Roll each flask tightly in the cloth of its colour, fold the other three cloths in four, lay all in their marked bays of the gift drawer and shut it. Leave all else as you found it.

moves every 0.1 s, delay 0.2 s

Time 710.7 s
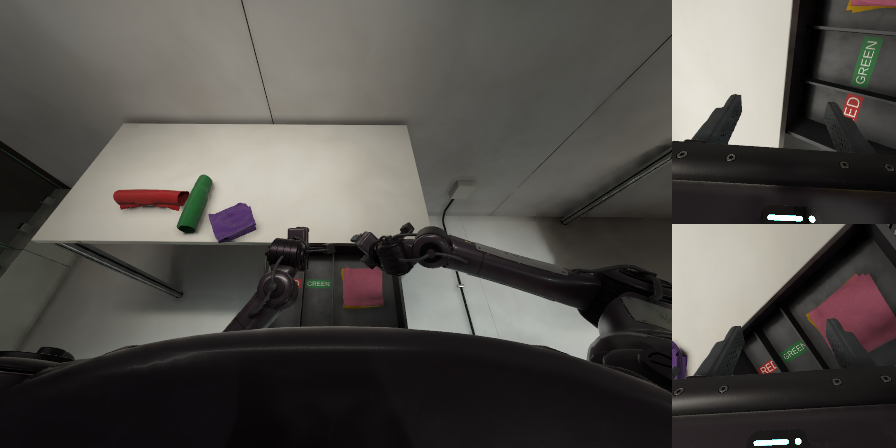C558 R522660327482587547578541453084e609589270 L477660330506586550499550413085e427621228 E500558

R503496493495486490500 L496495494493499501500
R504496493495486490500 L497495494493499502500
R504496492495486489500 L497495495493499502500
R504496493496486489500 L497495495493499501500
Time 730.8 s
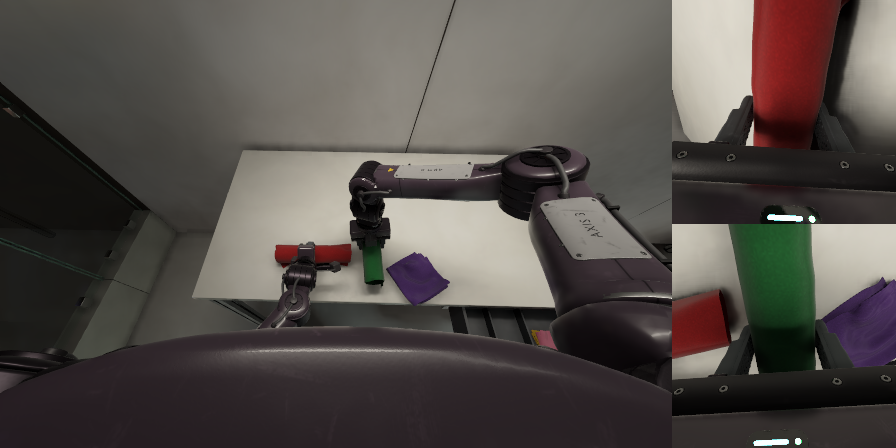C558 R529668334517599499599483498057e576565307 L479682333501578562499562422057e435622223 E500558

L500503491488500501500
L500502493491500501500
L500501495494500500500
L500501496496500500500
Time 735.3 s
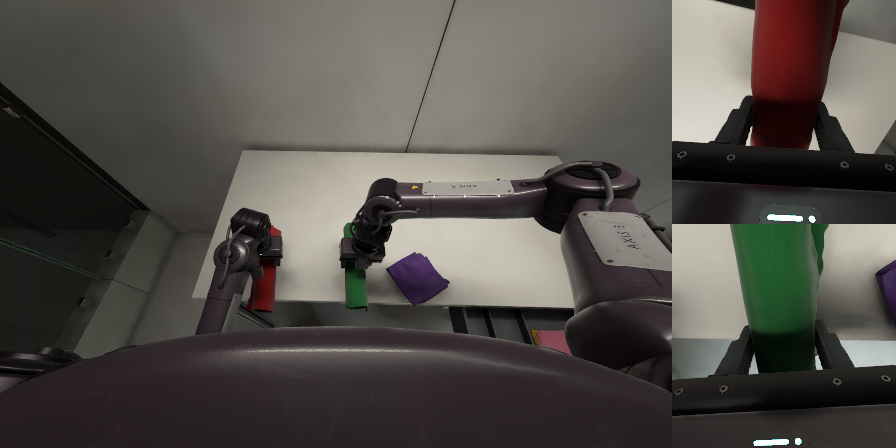C558 R513662314487599500599513500057e590567301 L448663316490600499401490495057e438623229 E500558

hold
L500499499
hold
hold
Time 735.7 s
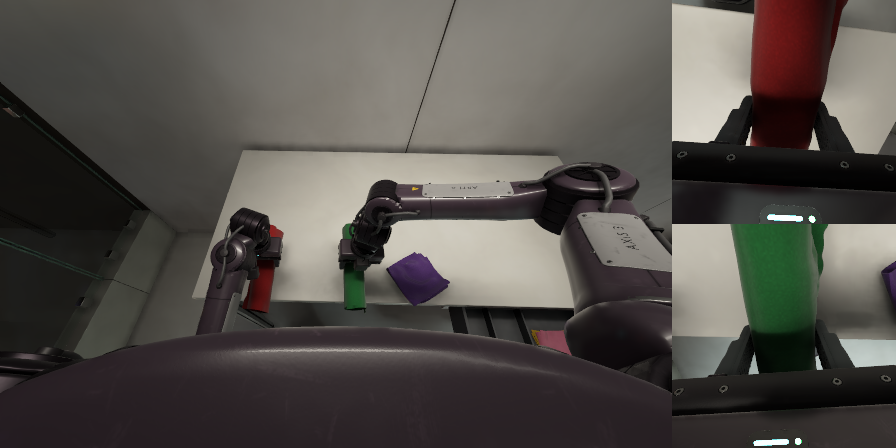C558 R512662314487599500599513500057e589567301 L448663316490599500401490500057e440623228 E500558

hold
hold
B500499500
B499497500
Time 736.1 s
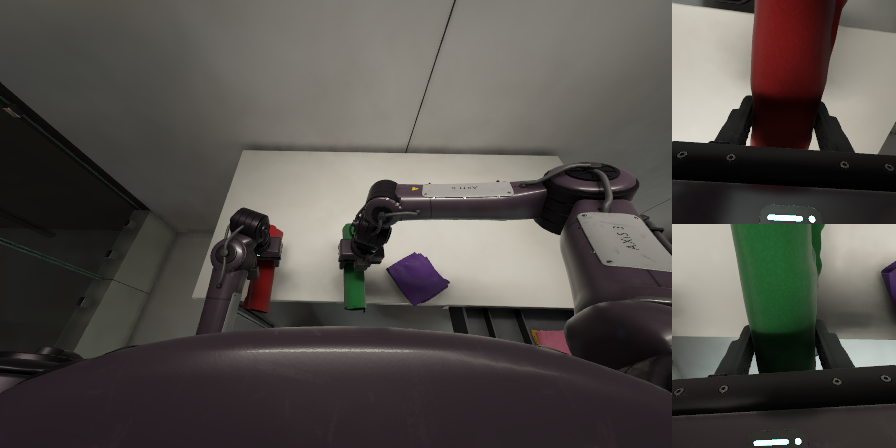C558 R512662314487599500599513500057e590567301 L448663317490599500401490500057e440623228 E500558

B498496500
B498495500
B498493500
B497492500
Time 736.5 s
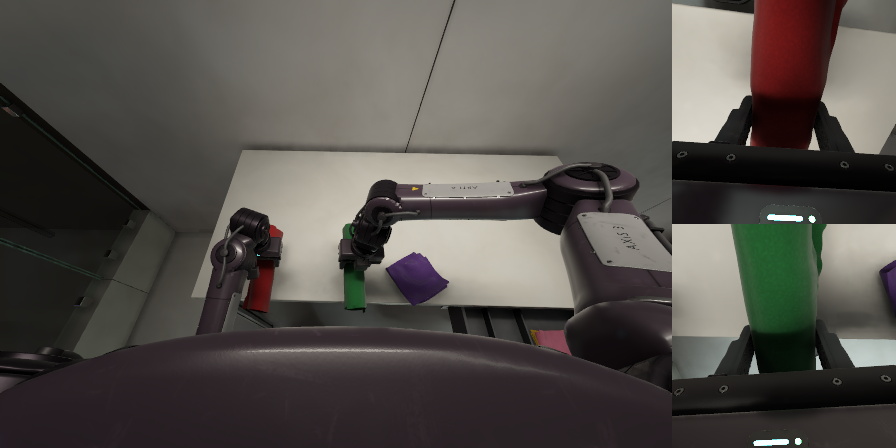C558 R513662314487599500599513500057e590567301 L448663316490600500400490500057e440623228 E500558

B496492500
B496491500
B497491500
B497491500
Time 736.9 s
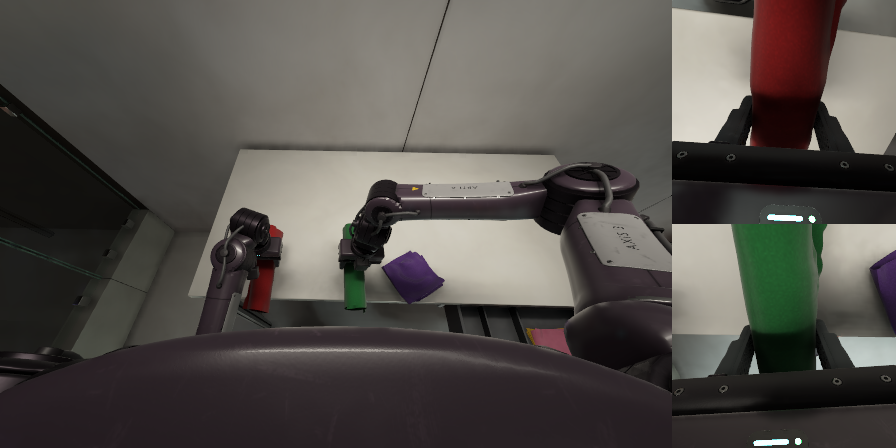C558 R512662314487599500599513500057e590567301 L448663316490599500401490500057e440623228 E500558

B497491500
B497491500
B497492500
B497493500
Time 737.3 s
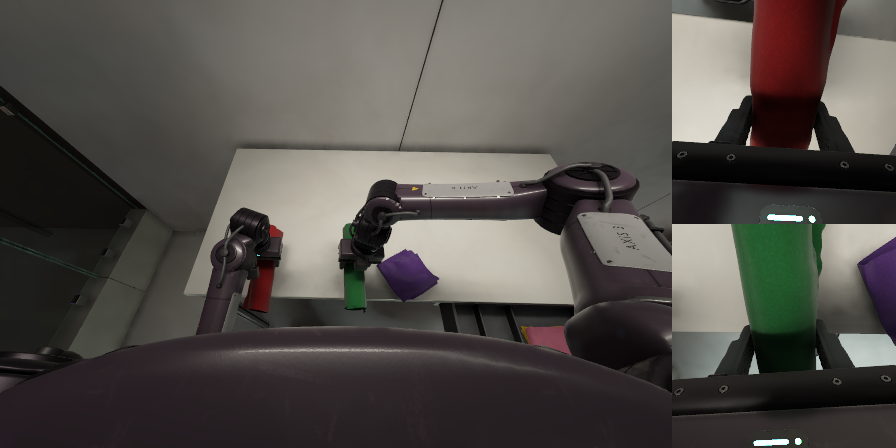C558 R513662314487599500599513500057e590567301 L448663317490599500401490500057e440623228 E500558

B497494500
B498495499
B499497499
B499498500
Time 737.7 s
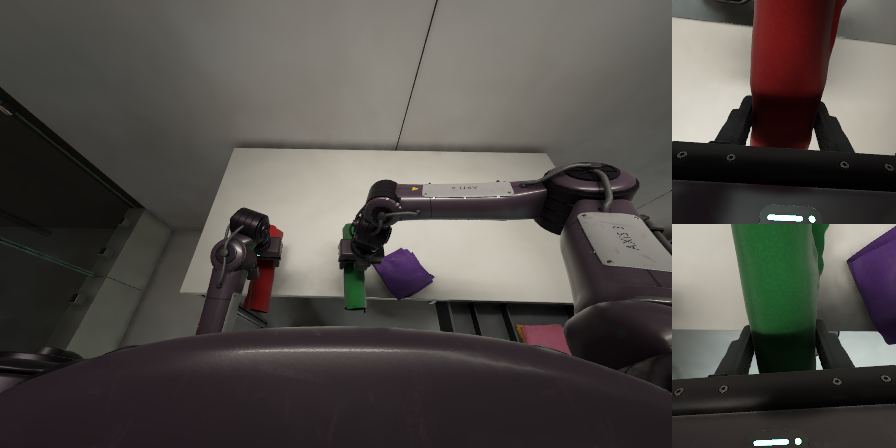C558 R512662314487599500599513500057e590567301 L448663317490599500401490500057e440623228 E500558

hold
B500499500
B499498500
B498496500
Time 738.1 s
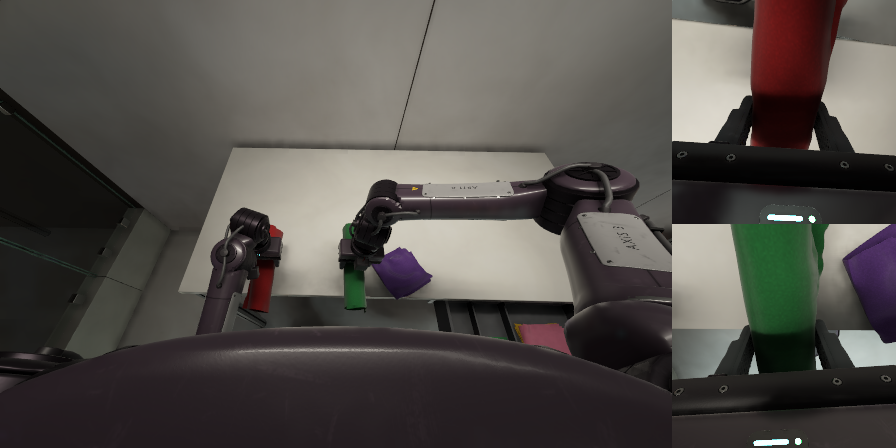C558 R512662314487599500599513500057e590567301 L448663317490599500401490500057e440623228 E500558

B498494500
B498493500
B497492500
B497492500
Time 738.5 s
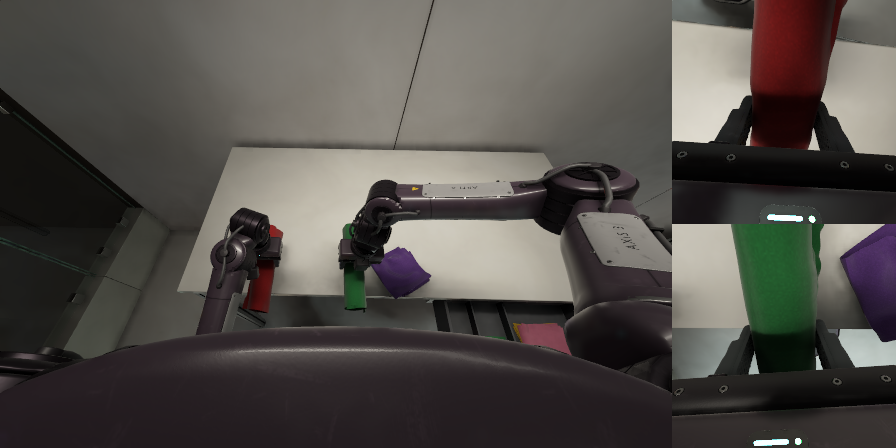C558 R513662314487599500599513500057e590567301 L448663316490600500400490500057e440623228 E500558

B497491500
B496491500
B496491500
B497491500
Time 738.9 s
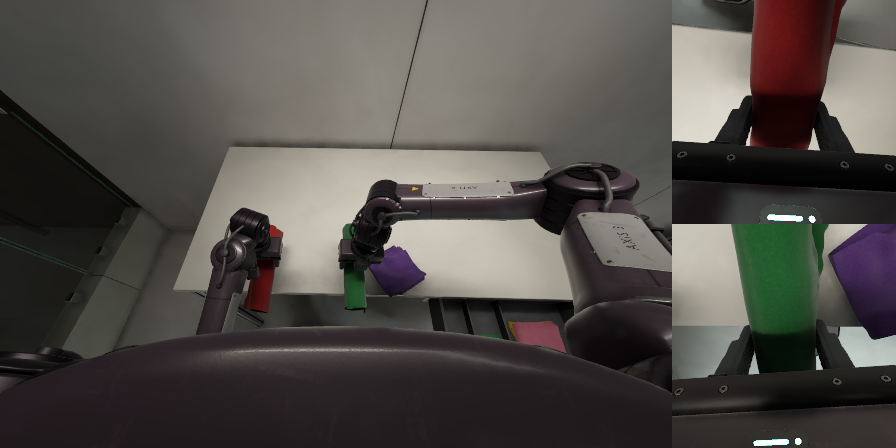C558 R513662314487599500599513500057e590567301 L448663316490600500400490500057e440623228 E500558

B497491500
B497492500
B497493500
B498494500
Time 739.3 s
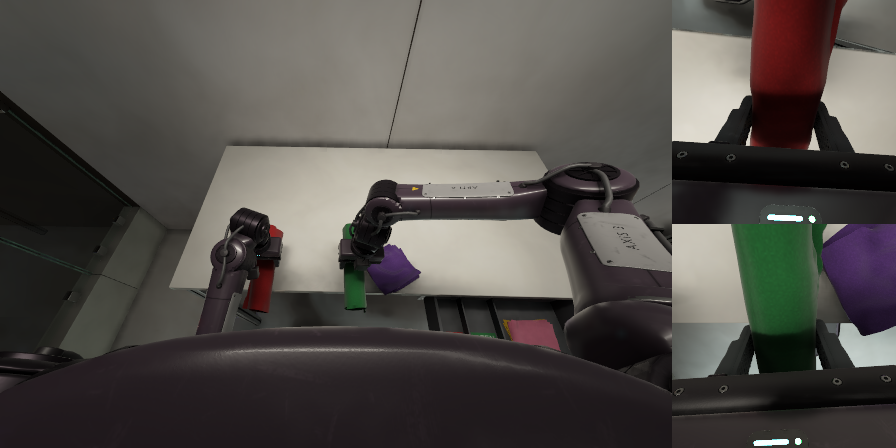C558 R512662314487599500599513500057e590567301 L448663317490599500401490500057e440623228 E500558

B498496500
B499497500
hold
hold
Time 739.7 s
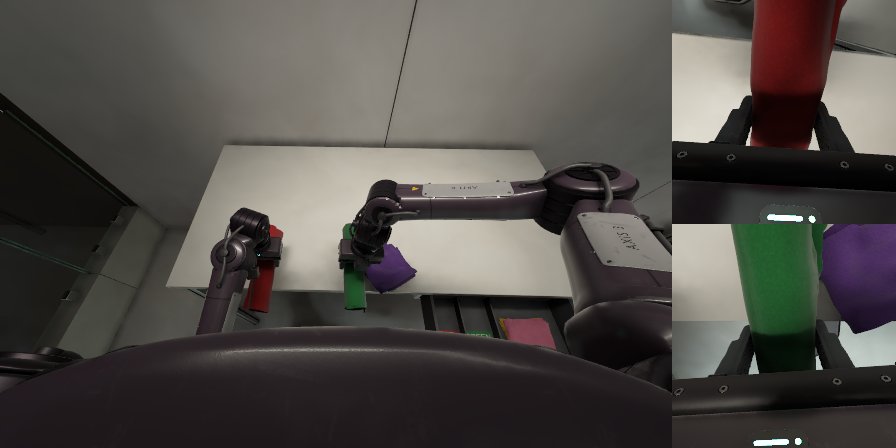C558 R512662314487599500599513500057e589567301 L448663317490599500401490500057e439623228 E500558

B499499500
B499497500
B498495500
B498494500
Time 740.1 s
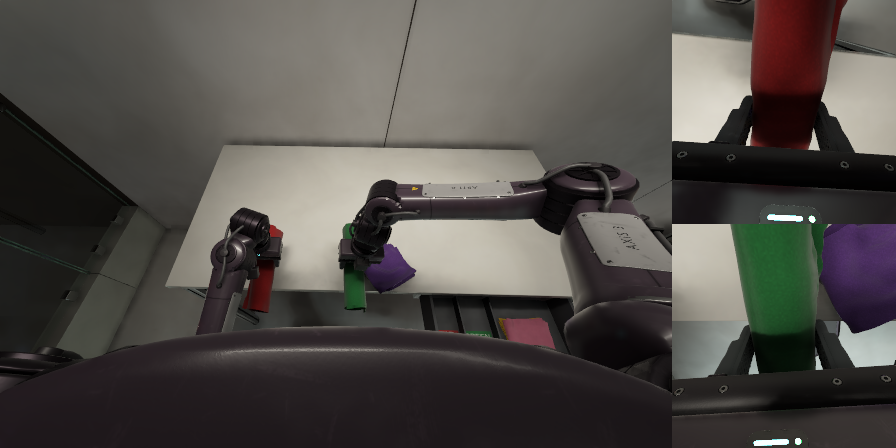C558 R513662314487599500599513500057e590567301 L448663316490600500400490500057e440623228 E500558

B497493500
B497493500
B497492500
B497491500
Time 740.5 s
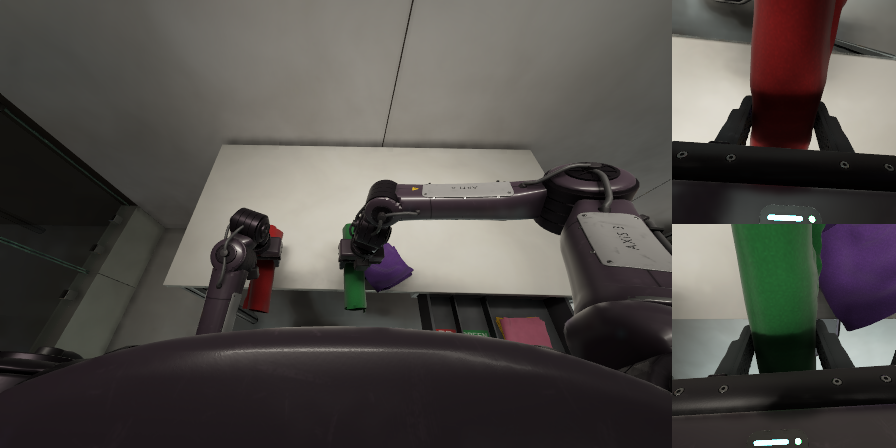C558 R512662314487599500599513500057e590567301 L448663316490599500401490500057e440623228 E500558

B496491500
B496491499
B497491499
B497491500
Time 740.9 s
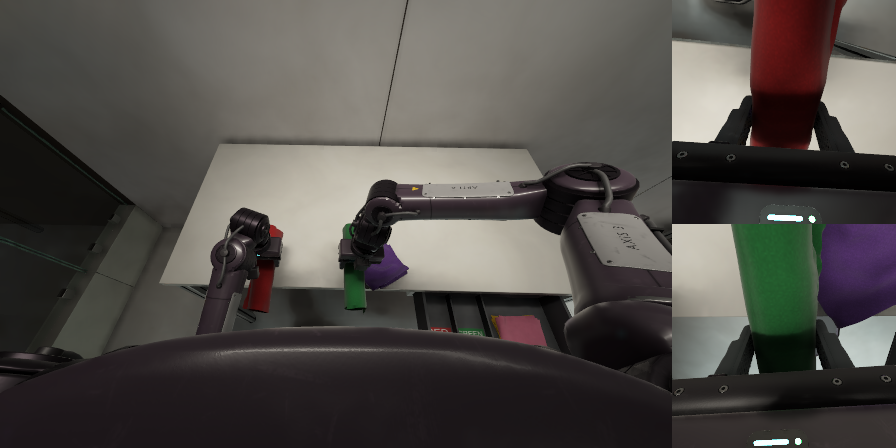C558 R513662314487599500599513500057e590567301 L448663316490599500401490500057e440623228 E500558

B497492500
B497493500
B498494500
B498496500
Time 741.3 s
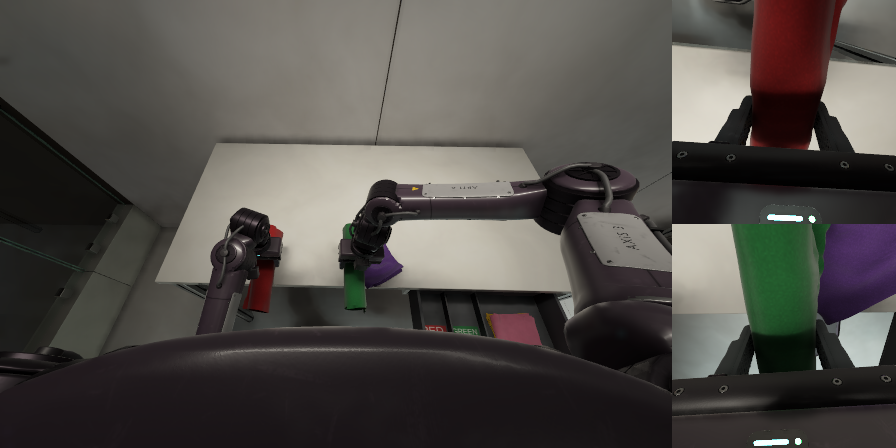C558 R512662314487599500599513500057e590567301 L448663317490599500401490500057e440623228 E500558

B499497500
hold
hold
B499499500
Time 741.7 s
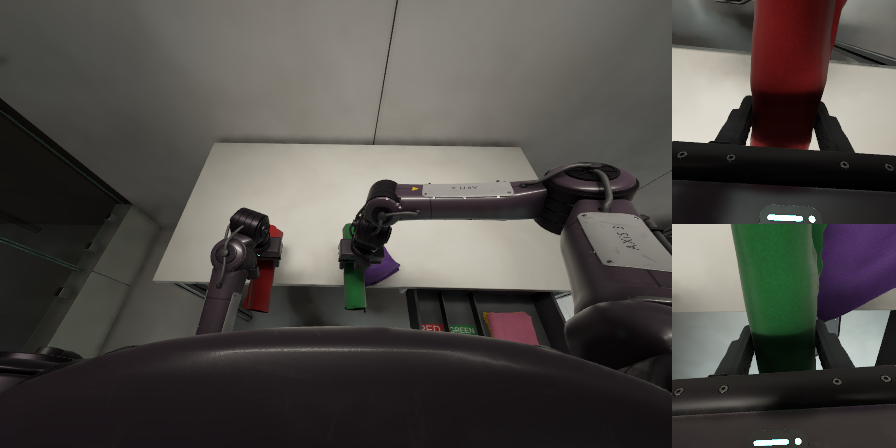C558 R512662314487599500599513500057e589567301 L448663317490599500401490500057e440623228 E500558

B499497500
B498495500
B498494500
B497493500
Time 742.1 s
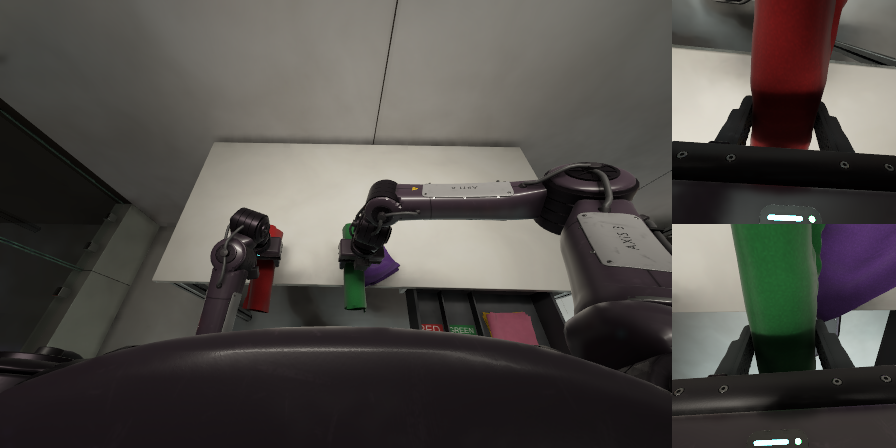C558 R513662314487599500599513500057e590567301 L448663316490600500400490500057e441623228 E500558

B497492500
B497492500
B497491500
B496491500
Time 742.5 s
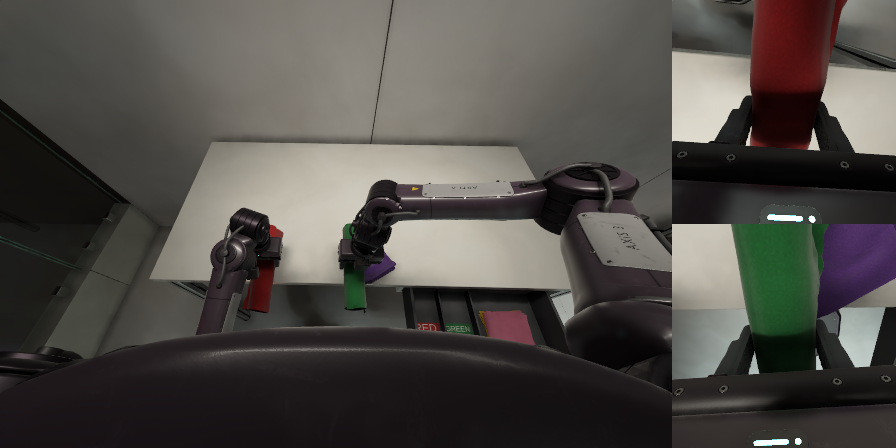C558 R512662314487599500599513500057e590567301 L448663317490599500401490500057e440623228 E500558

B496491500
B497491500
B497491500
B497492500
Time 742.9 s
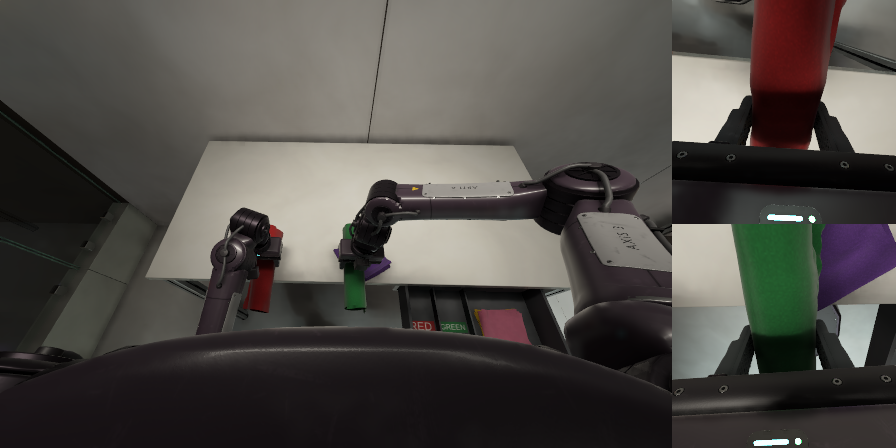C558 R512662314487599500599513500057e590567301 L448663317490599500401490500057e440623228 E500558

B497493500
B498495500
B498496500
B499497500
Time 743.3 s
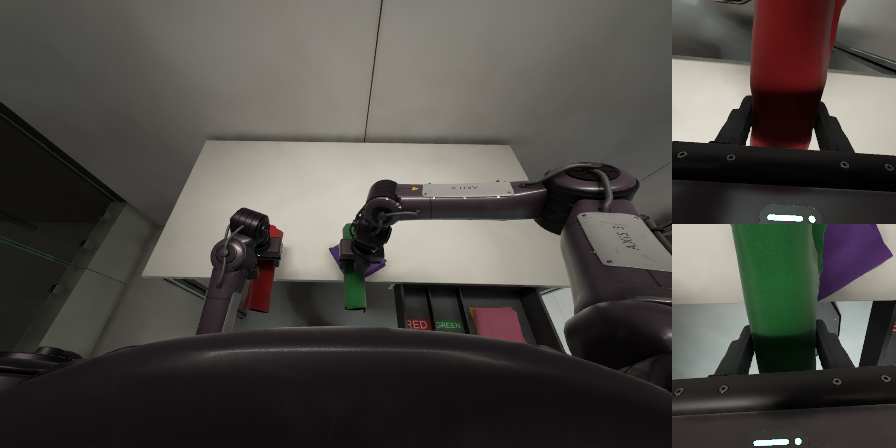C558 R512662314487599500599513500057e589567301 L448663317490599500401490500057e440623228 E500558

hold
hold
B499498500
B499497500
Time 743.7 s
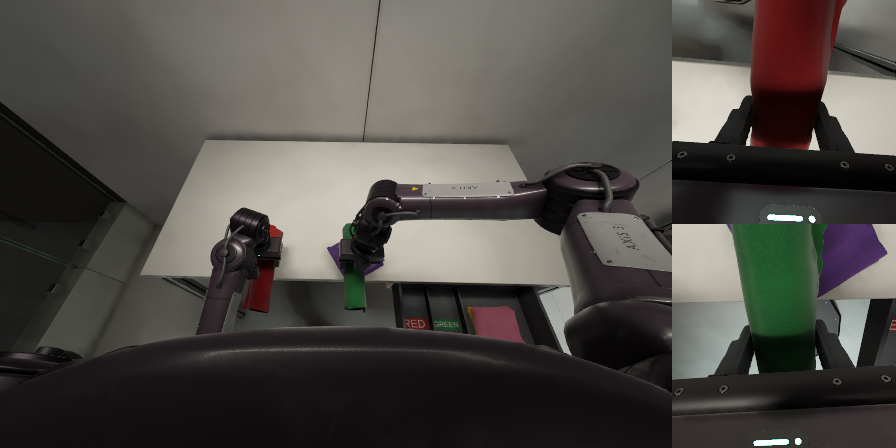C558 R512662314487599500599513500057e589567301 L448663317490599500401490500057e439623228 E500558

B498495500
B498494500
B497493500
B497492499
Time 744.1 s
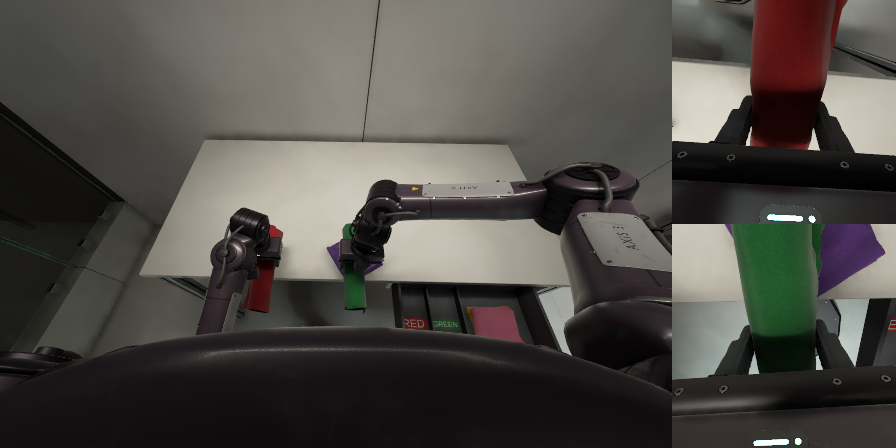C558 R513662314487599500599513500057e590567301 L448663316490600500400490500057e440623228 E500558

B497491500
B497491500
B496491500
B496491500
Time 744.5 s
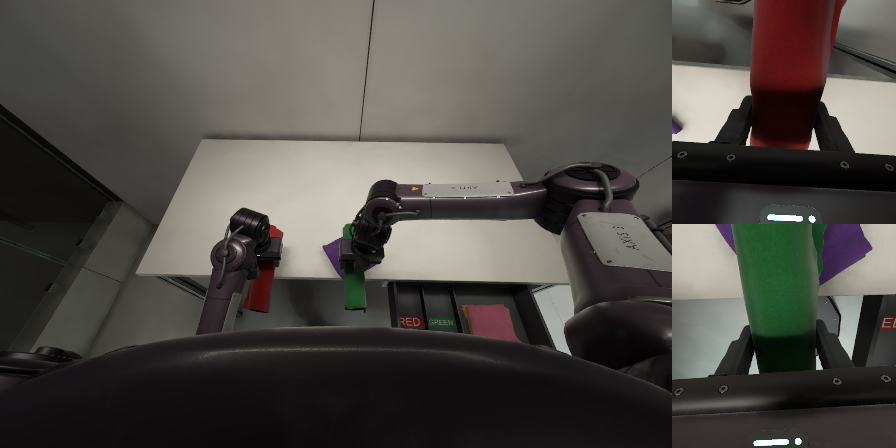C558 R512662314487599500599513500057e590567301 L448663317490599500401490500057e440623228 E500558

B496491500
B497491500
B497492500
B498494500
